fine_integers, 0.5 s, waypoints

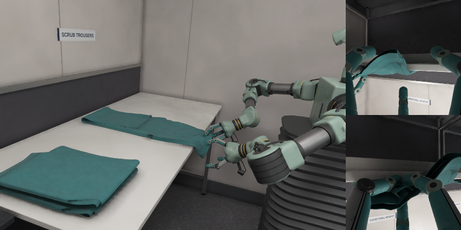R 558 -46 804, 81 30 -50, -6 90 43, 4, tips 0 -13 145, 8 1 145, -9 3 146. L 496 113 785, 81 -30 -50, 6 90 -43, 99, tips 0 58 147, 50 -29 147, -50 -29 147. Base. Camera 361 1161 1299, 29 -91 -31, -94 -33 8
55833,-4610,80370,1868,21315,5216,405,0,-1257,14487,769,130,14489,-923,303,14594,49645,11337,78538,-1866,21283,-5211,9921,0,5756,14679,5000,-2868,14652,-4987,-2884,14654,0,0,0

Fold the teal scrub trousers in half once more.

55800,-4623,80377,1879,21320,5220,3899,0,1569,12512,-2917,-1677,10918,2979,-1704,10871,50851,11314,77369,-3030,20015,-4696,10919,0,6300,14683,5366,-3106,14655,-5465,-3141,14660,-38,-6,4
